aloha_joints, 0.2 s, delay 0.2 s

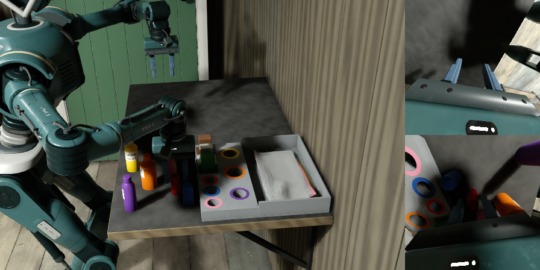R joints 77 65 -84 110 83 -87 -42, 418 -301 871, -1 0 -100, -100 4 1, 39. L joints 92 38 -77 111 -84 102 -14, 407 128 1005, 0 0 -100, -100 -4 0, 49. Torso joints 359. Base. Camera 405 -1355 1608, 7 86 -50, 99 -10 -3
[1.600, 0.662, -1.347, 1.939, -1.463, 1.783, -0.237, 0.44, 1.338, 1.130, -1.468, 1.926, 1.447, -1.514, -0.736, 0.35, 0.359, 0.000, 0.000, 0.000]

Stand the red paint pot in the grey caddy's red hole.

[1.600, 0.662, -1.347, 1.939, -1.464, 1.783, -0.237, 0.44, 1.339, 1.130, -1.467, 1.927, 1.448, -1.514, -0.736, 0.27, 0.359, 0.000, 0.000, 0.000]
